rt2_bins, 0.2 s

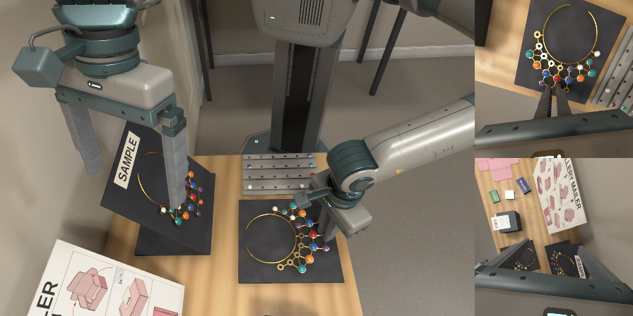R 809 -30 352, 25 0 -97, 0 -100 0, 128. L 616 247 21, 0 0 -100, -65 -76 0, 11. Base. Camera 961 211 697, -55 -28 -79, -40 91 -5

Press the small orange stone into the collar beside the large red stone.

0 128 128 128 128 128 128 0 128 128 126 128 128 128 255 128 128 128
